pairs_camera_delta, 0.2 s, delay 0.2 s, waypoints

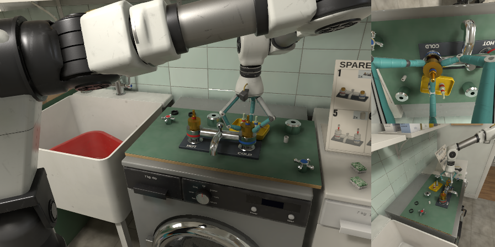R 199 36 867, 7 87 48, -60 -35 72, 41, tips 0 -27 167, 23 13 167, -24 13 168. Base. Camera 1383, -6 -88 -48

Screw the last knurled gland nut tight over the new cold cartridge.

position x=+0 y=-1 z=+0 rotation rx=-1.5 ry=-20.8 rz=-11.3 grip=+3 thumb thumb_x=+0 thumb_y=-2 thumb_z=+0 index index_x=+2 index_y=+1 index_z=+0 middle middle_x=-2 middle_y=+1 middle_z=+0 | base forward=+0 left=+0 turn_left=+0.0
